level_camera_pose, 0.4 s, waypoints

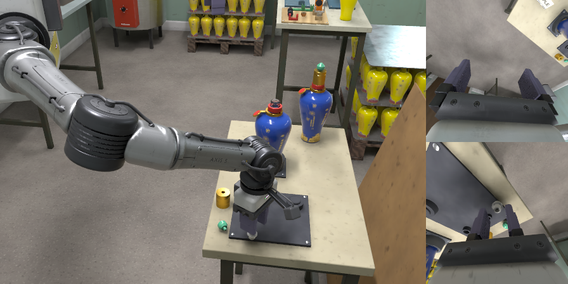R 93 666 713, 0 100 0, -62 0 -78, 32. L 4 345 1307, 0 100 0, 23 0 -97, 94. Camera 724, 0 54 84, 100 0 0
R523666428500600500438500422032 L501586577500600500523500403094

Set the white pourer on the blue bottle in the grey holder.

R523671428500600500438500422009 L501586576
